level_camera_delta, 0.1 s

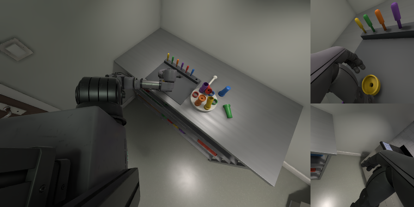R 380 391 -393, 0 100 0, 99 0 15, 96, tips 15 -12 123, 26 105 124, 5 106 125, -16 106 122, -40 102 103. L 79 701 519, -1 100 2, 21 2 -98, 61, tips 15 -9 124, 24 -85 126, 5 -85 125, -11 -40 66, -27 -37 59. Base. Head 81 66. Camera 1617, 0 91 41, 100 0 0

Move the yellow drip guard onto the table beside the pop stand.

L500502500500500500499t500500500i500500500m500500500r500500500l500500500
